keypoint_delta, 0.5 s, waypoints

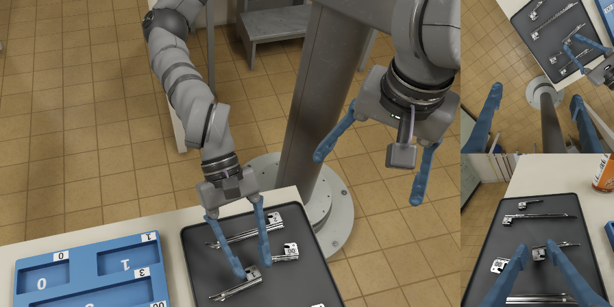R 50 683 261, 31 64 -70, -91 0 -41, 33. L 202 473 314, 0 100 0, -87 0 49, 124. Camera 731, 1 81 59, 100 -2 0

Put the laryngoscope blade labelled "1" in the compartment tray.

R501522500500500499500500499 L500500500
